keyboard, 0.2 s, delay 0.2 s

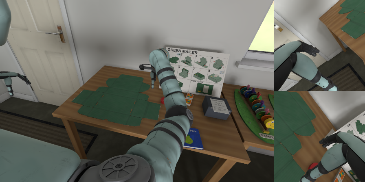R 107 409 653, -1 99 -10, 15 10 98, 81, tips 13 -10 103, 18 89 104, 3 90 105. L -574 399 555, 14 99 2, -19 4 -98, 81, tips 13 10 103, 18 -89 104, 3 -90 105. Base. Camera 1323, 2 58 81, 100 -3 0

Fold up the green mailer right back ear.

L> d60 f23 w25 e5
